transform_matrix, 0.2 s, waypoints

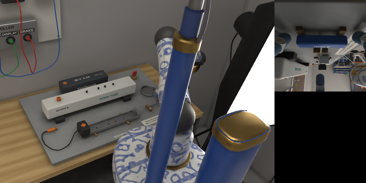R 411 -230 877, -2 67 -74, -89 33 33, 111, tips 0 -63 147, 58 34 147, -52 30 147. Base. Camera -475 548 1797, 65 -46 -61, -50 -86 11
matrix: -0.464 -0.885 -0.023 0.411 -0.661 0.329 0.674 -0.230 -0.589 0.328 -0.739 0.877; gripper: 0.111; thumb: 0.000 -0.063 0.147; index: 0.058 0.034 0.147; middle: -0.052 0.030 0.147
base: 0.000 0.000 0.000

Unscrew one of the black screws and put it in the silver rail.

gripper: 0.109; thumb: 0.000 -0.062 0.147; index: 0.054 0.032 0.147; middle: -0.054 0.031 0.147
